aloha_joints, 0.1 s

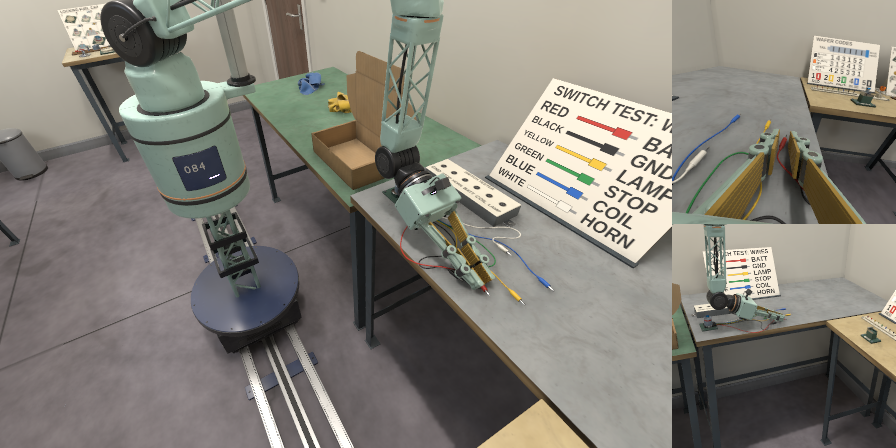R joints -44 70 114 -137 69 3, 797 448 25, 91 1 -41, 1 -100 0, 19. Torso joints 272. Base. Camera 1082 -14 613, -68 31 -67, 47 88 -6
[-0.771, 1.213, 1.993, -2.399, 1.198, 0.051, 0.11, 0.272, 0.000, 0.000, 0.000]

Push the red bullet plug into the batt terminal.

[-0.772, 1.213, 1.995, -2.398, 1.199, 0.052, 0.00, 0.272, 0.000, 0.000, 0.000]
